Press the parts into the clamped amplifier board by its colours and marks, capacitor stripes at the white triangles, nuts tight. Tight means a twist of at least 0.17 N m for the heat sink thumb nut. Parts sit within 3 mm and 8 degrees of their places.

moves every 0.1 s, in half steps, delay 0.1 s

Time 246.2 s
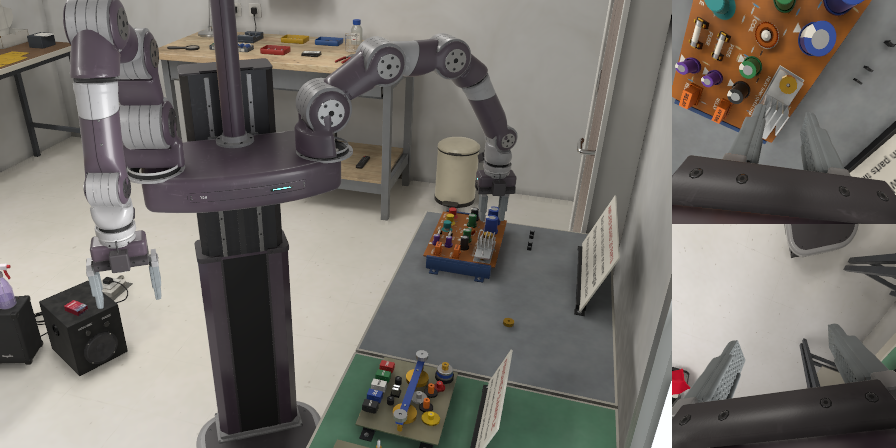C528 R402674505500600501597500526094e401550526 L603701630500600501600499509041e563586617

L495496415500446500500
L496498412500442500500
L494504413498442501500
L494510413497442499500
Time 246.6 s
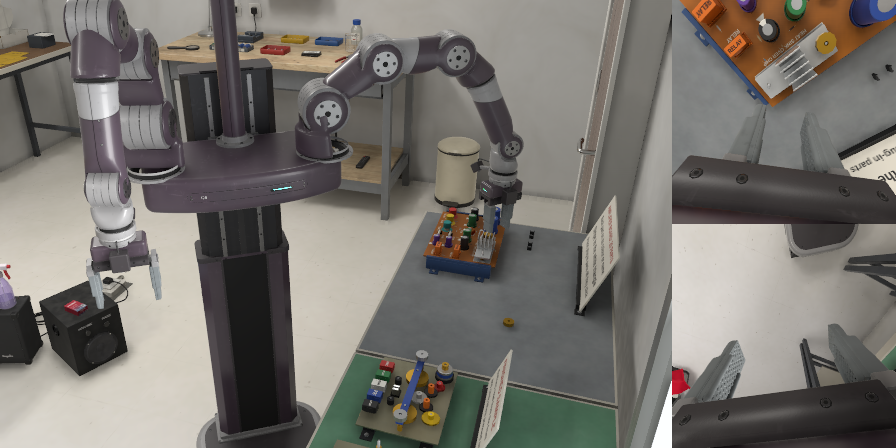C528 R402674505500600501597500526094e401550527 L602700611500600501587500550041e564584605

L496518412499442498500
L496526412500442500500
L494536413498444501500
L494544413497444499500
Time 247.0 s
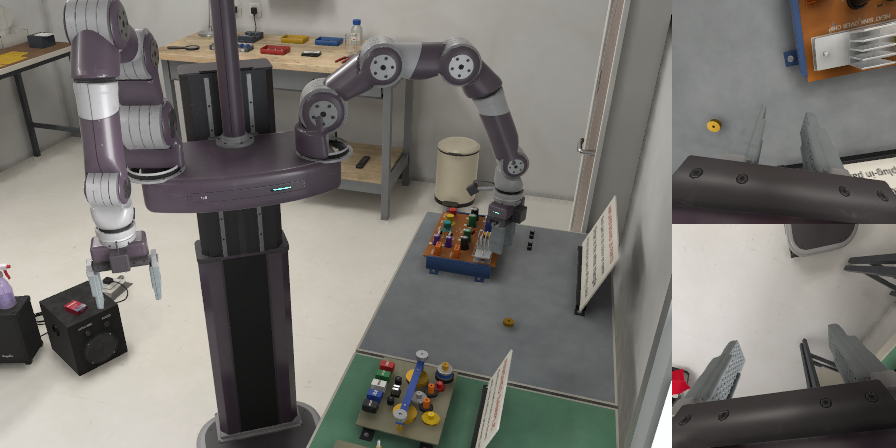C528 R402674505500600501597500526094e401550527 L601705592500600501557499582041e566588592

L497550414499442498500
L495554415499442498500
L495552415499444498500
L496546419499448498500
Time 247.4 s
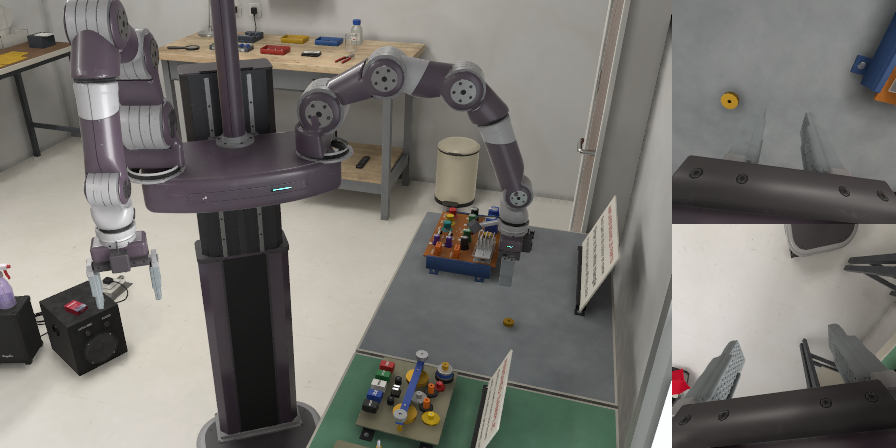C528 R402674505500600501597500526094e401550527 L600717573500600501517499599041e566600579

L497536433497456499500
L497528447497464499500
L497518466499474498500
L497508481499486498500
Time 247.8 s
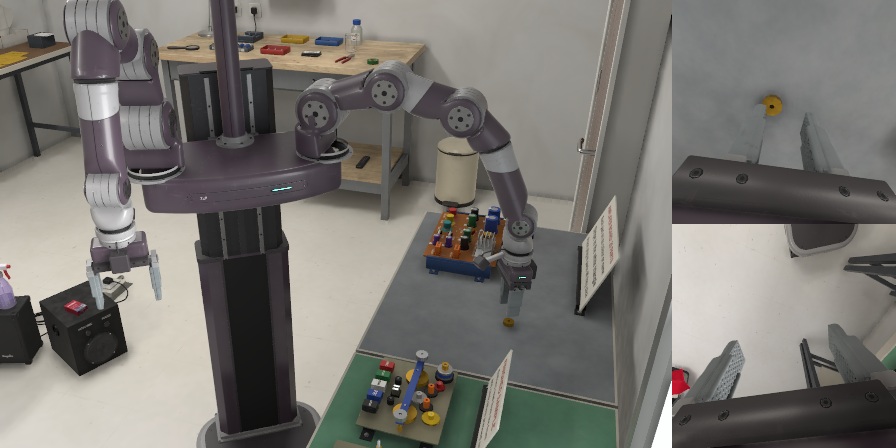C528 R402674505500600501597500526094e401550527 L599725559500600500486499599041e565608571

L497502492499494498500
hold
L498498501
hold
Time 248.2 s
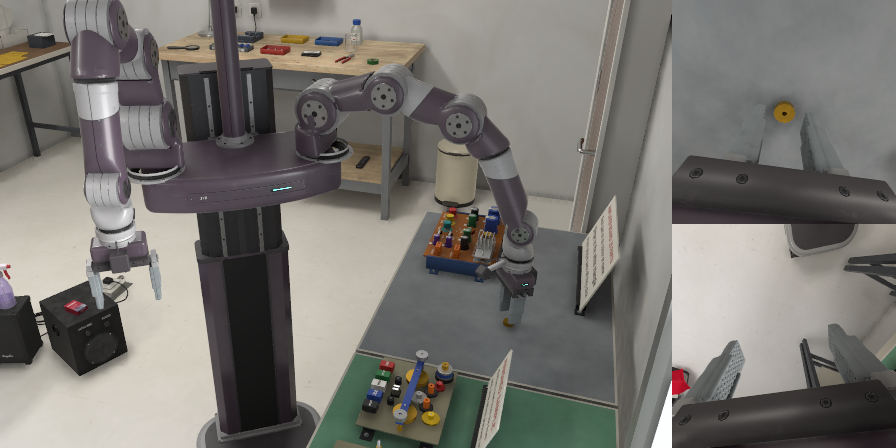C528 R402674505500600501597500526094e401550527 L599726557500600500481500598041e565608570

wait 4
L498498504
hold
hold
hold
L498508501
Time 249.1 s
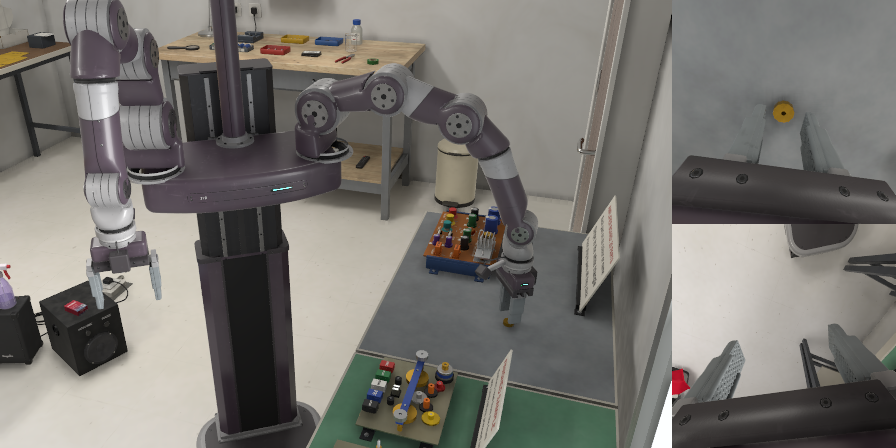C528 R402674505500600501597500526094e401550527 L599726557500600500481500598041e565608570

L498518501
L498520501
L497516499
L498508501
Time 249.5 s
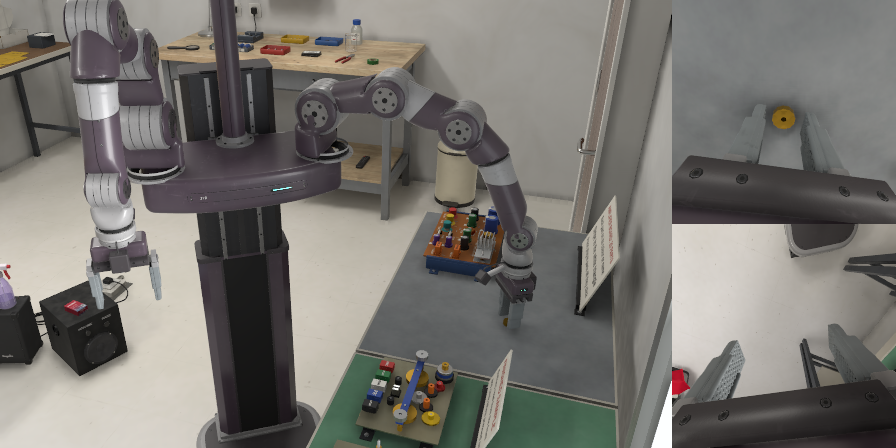C528 R402674505500600501597500526094e401550527 L599730557500600500481500598041e565613570

hold
hold
hold
L498498501498500501460
hold
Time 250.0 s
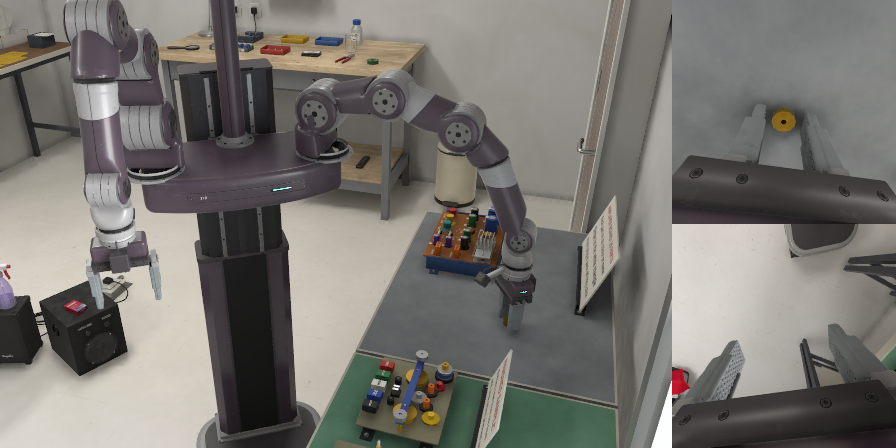C528 R402674505500600501597500526094e401550527 L599731557500600500481500598038e565613571

hold
hold
L498492501
L497484499
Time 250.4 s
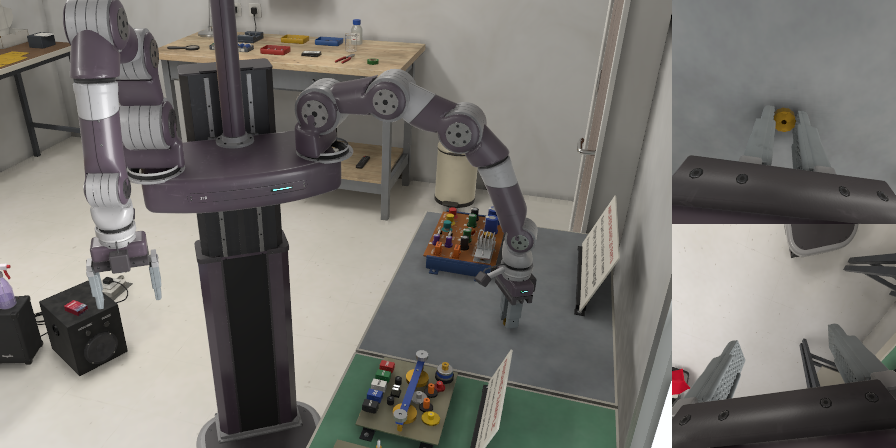C528 R402674505500600501597500526094e401550527 L599730557500600499481500598023e565613571

L498468501
L497452502500498500500
L496438512500492500500
L494432528500484500500
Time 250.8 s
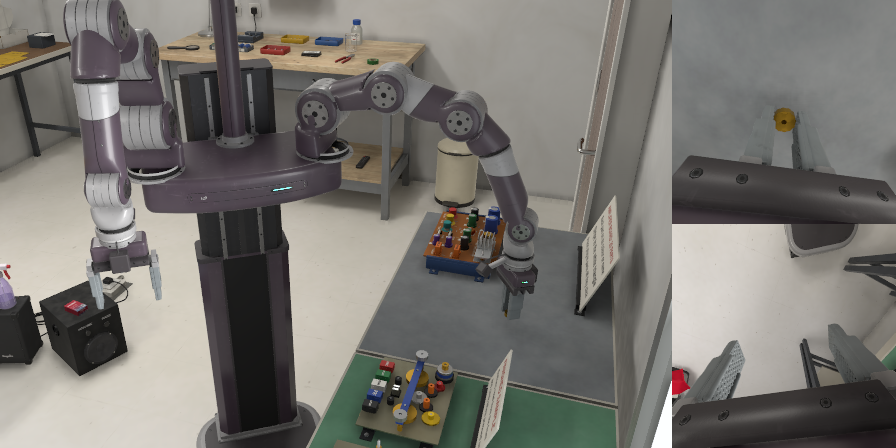C528 R402674505500600501597500526094e401550527 L599721558501600499479501598023e565603571

L493436548500472500500
L492446569501458502500
L491462586501446502500
L489482597501440502500
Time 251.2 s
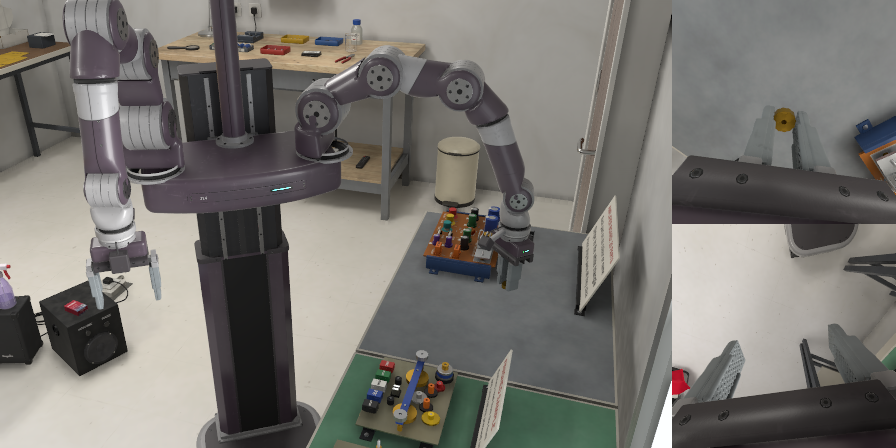C528 R402674505500600501597500526094e401550527 L598710572500600499451501587023e564591581

L490492602500436500500
L491498604500434500500
L489498605503434501500
L489498605503436501500
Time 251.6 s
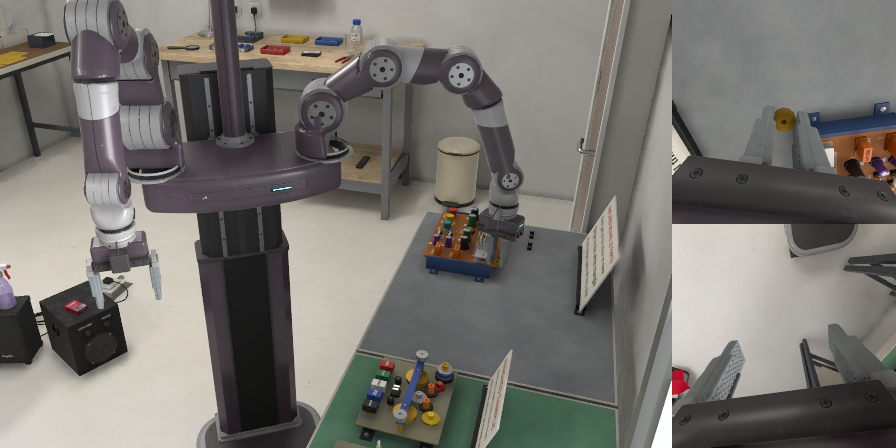C528 R402674505500600501597500526094e401550527 L597709594500600499416501554023e565589596

L489500597502440499500
L490502587502444499500
L491506570501456502500
L494514549501470502500
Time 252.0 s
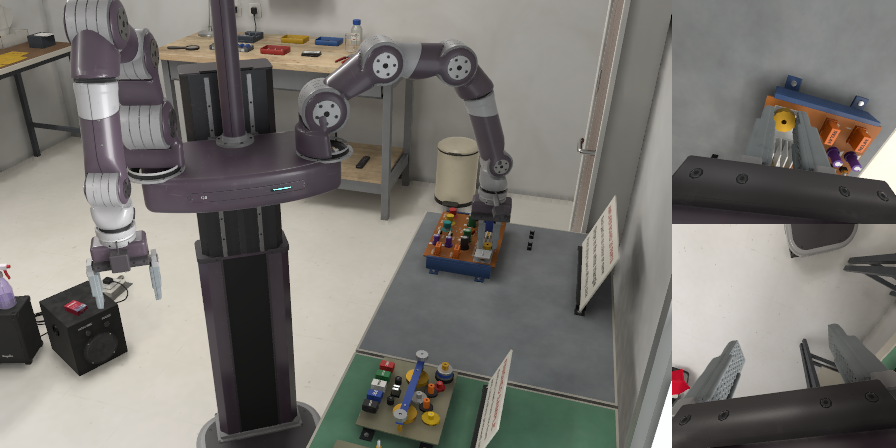C528 R402674505500600501597500526094e401550527 L596710613500600499401500516023e564589609

L497516528502482499500
L498510511
L497506502500498500500
hold
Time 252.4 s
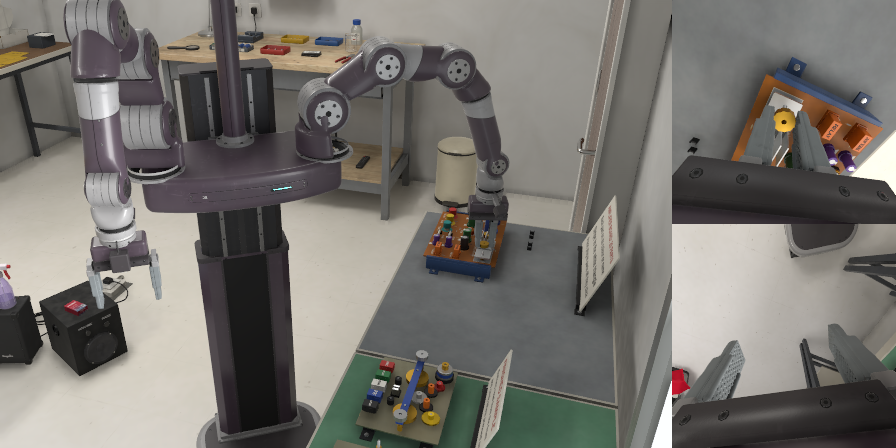C528 R402674505500600501597500526094e401550527 L595713616500600500400500508023e564592611

hold
hold
L500500500
L500504500
L498508501
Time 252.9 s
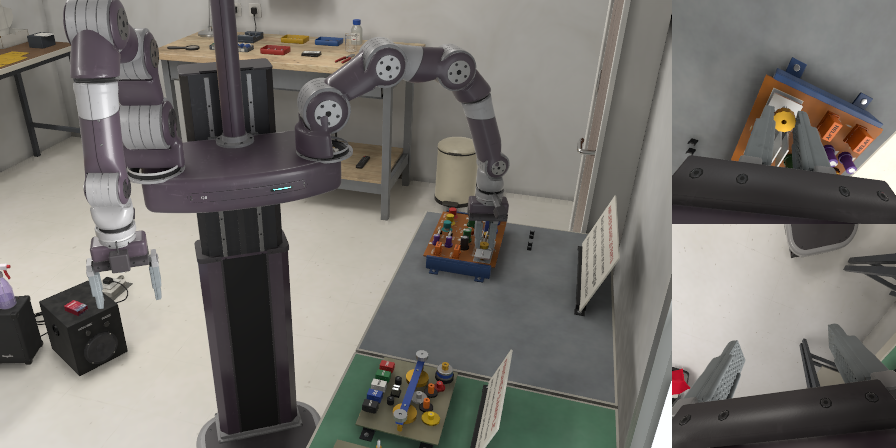C528 R402674505500600501597500526094e401550527 L596713616500600500400500508023e565593611

L497508499
L497508499
L497506499
L498506501
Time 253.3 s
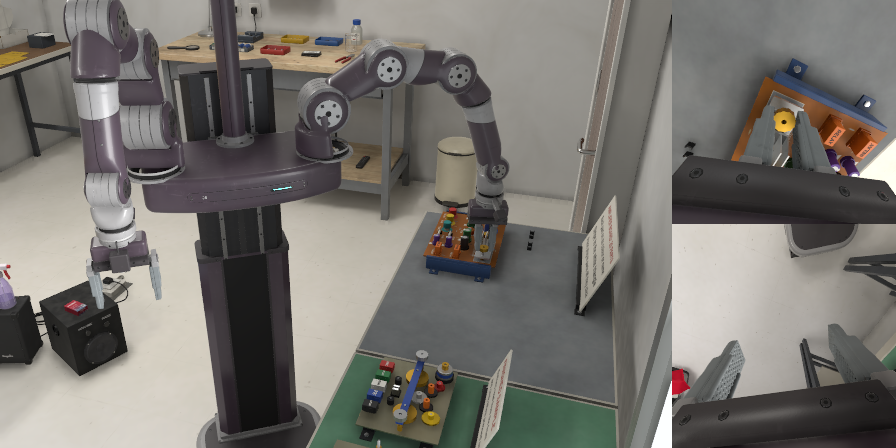C528 R402674505500600501597500526094e401550527 L595716616500600500400500508023e565595611

L498506501
L498506501
L498504501
hold
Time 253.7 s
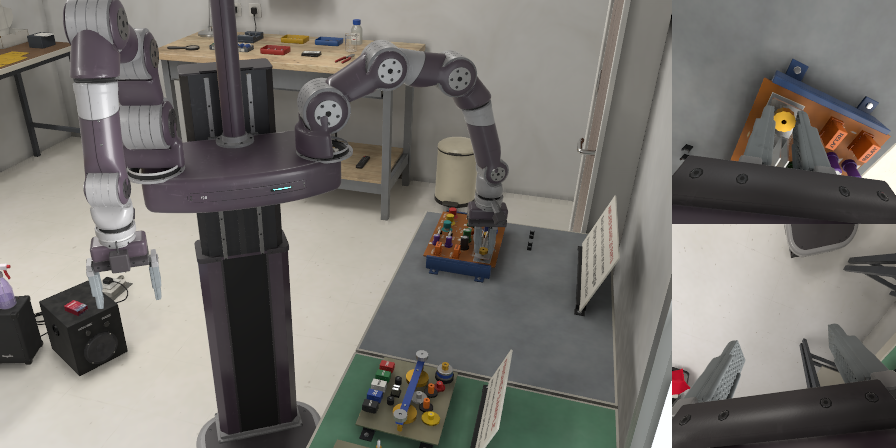C528 R402674505500600501597500526094e401550527 L595717616500600500400500508023e565596611

L500500500
hold
hold
hold
L500500500500532500500
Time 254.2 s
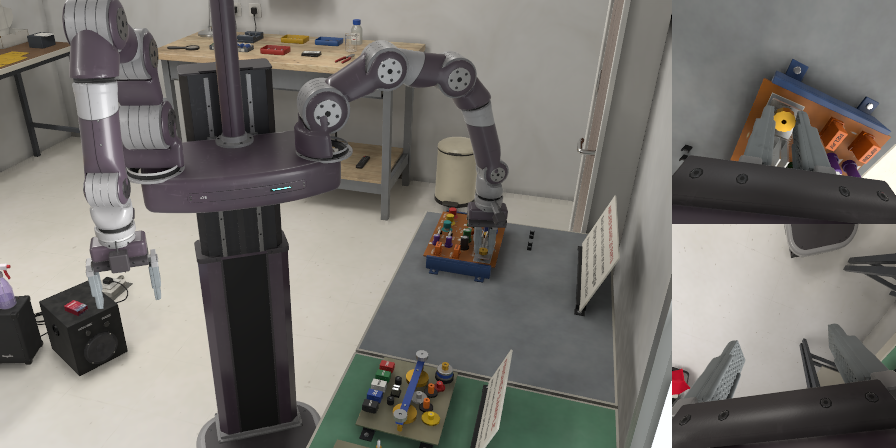C528 R402674505500600501597500526094e401550526 L595717616500600500400500508023e565597611

L500500500500568500500
L500500500499590498500
L498500501499600498500
L498500501500606500500
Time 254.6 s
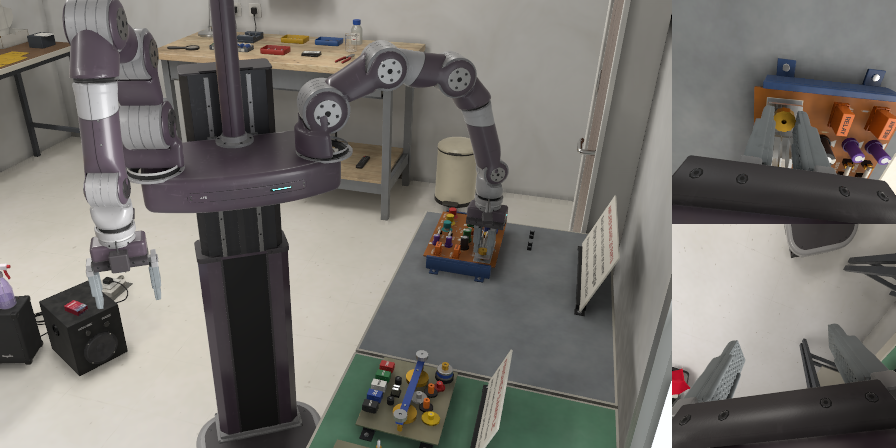C528 R402674505500600501597500526094e401550527 L595717616500600499418501557023e565597611

L498500501500606500500
L498500501500606500500
L498498501500606500500
L498498501500604500500
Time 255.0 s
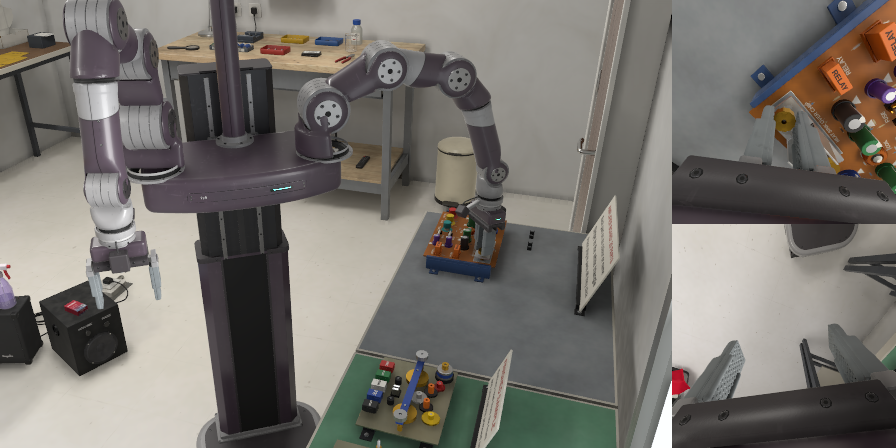C528 R402674505500600501597500526094e401550527 L595717616500600500484500599023e565597611

L498498501500604500500
L498498501500606500500
L498498501500606500500
L498498501500604500500
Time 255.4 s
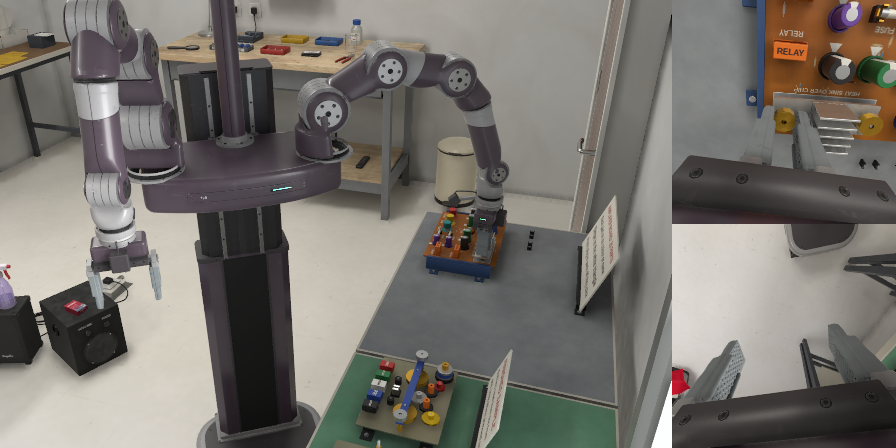C528 R402674505500600501597500526094e401550527 L595717616500600500560500580023e565597611

L498498501500604500500
L498498501500606500500
L498498501500606500500
L499498503500604500500
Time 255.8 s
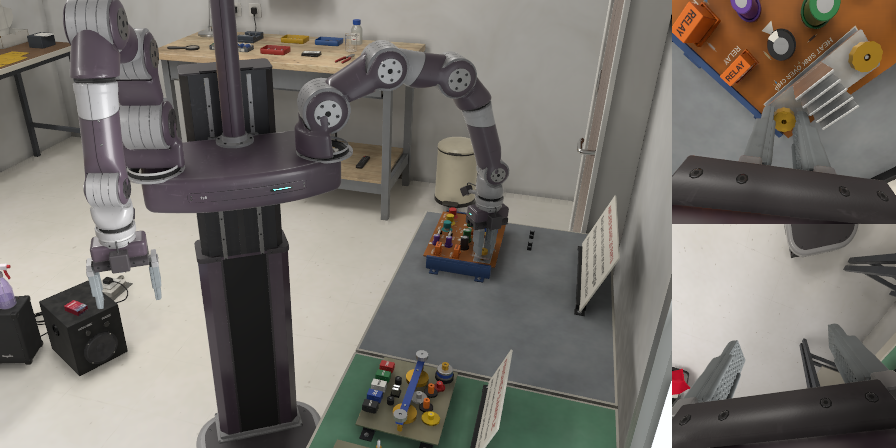C528 R402674505500600501597500526094e401550527 L595717616500600500599500512023e565597611

L499498503500604500500
L499498503500604500500
L499498503500604500500
L499498503500594500500
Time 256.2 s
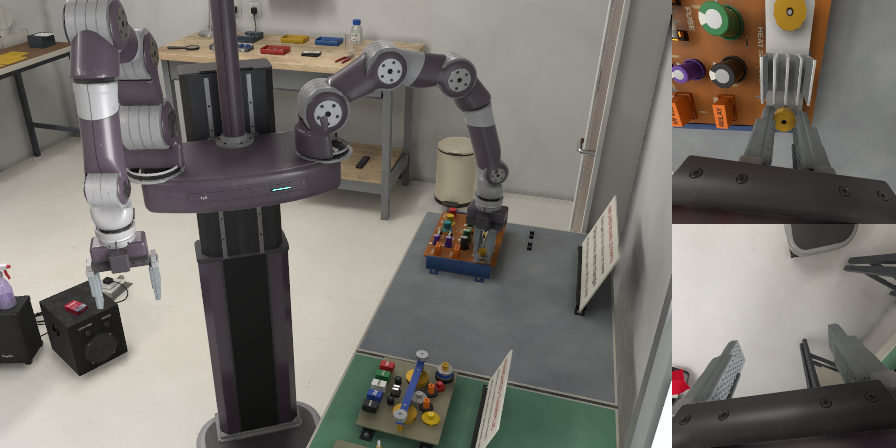C528 R402674505500600501597500526094e401550527 L595718616500600501578500438023e565597611

L499498503500578500500
L499498503500546500500
L499498503500516500500
hold
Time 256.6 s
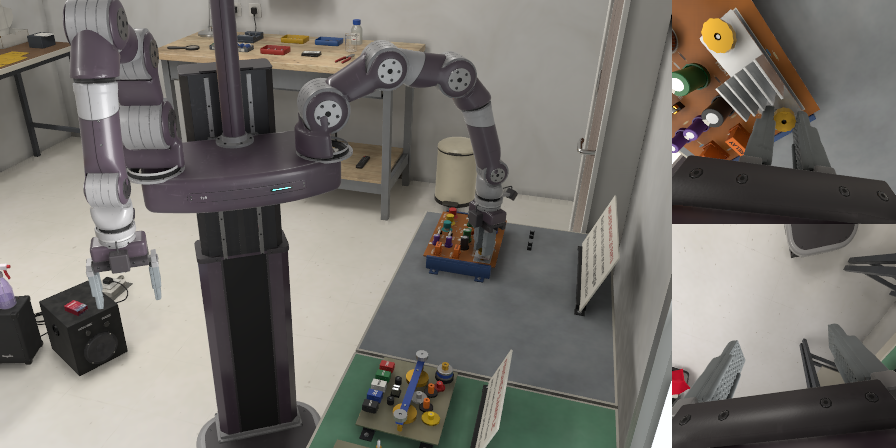C528 R402674505500600501597500526094e401550527 L595718616500600500541500409023e565597611

hold
L499498503500498500510
L499498503500498500509
L497498499500492500500
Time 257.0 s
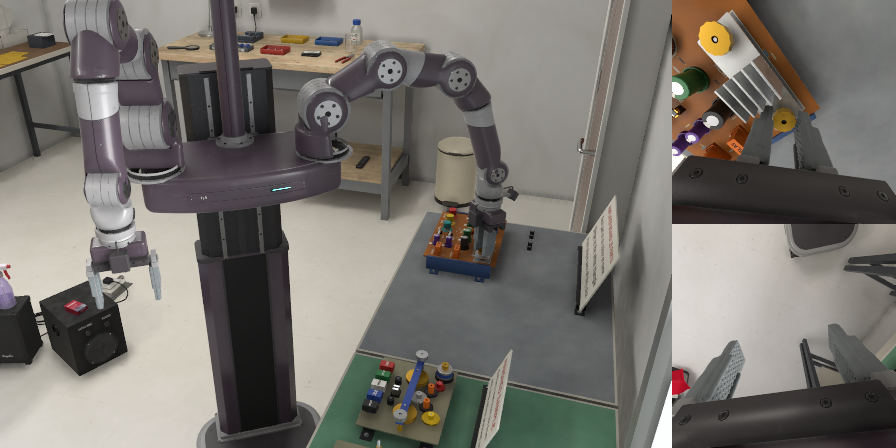C528 R402674505500600501597500526094e401550527 L595717616500600500541500409033e565597611

L496496498500462500500
L495492496500428500500
L495494496500402500500
L496496498500388500500
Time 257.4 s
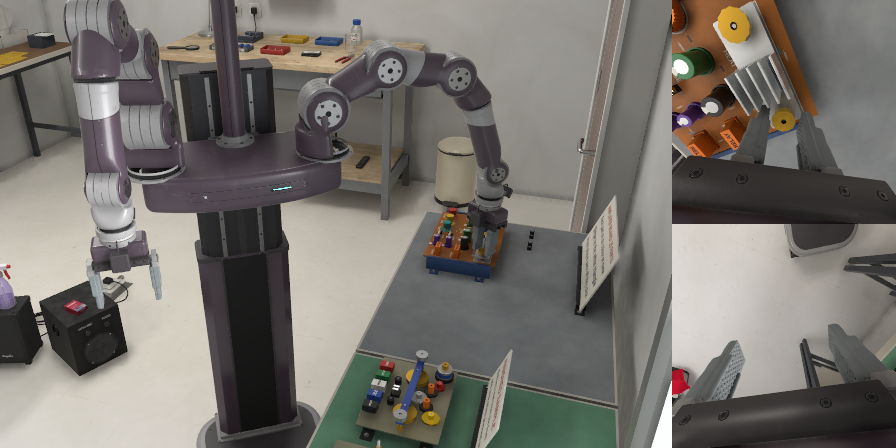C528 R402674505500600501597500526094e401550527 L595717616500600500572500431032e565596611

L498498501500384500500
L498498501500384500500
L497498499500384500500
L497498499500384500500
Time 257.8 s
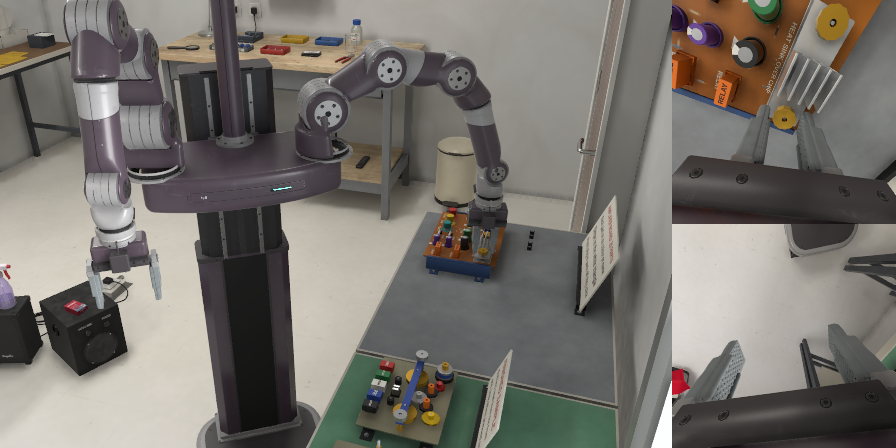C528 R402674505500600501597500526094e401550527 L595717616500600500599500512032e565596611

L498498501500382500500
L498498501500382500500
L497498499500384500500
L499498498500384500500
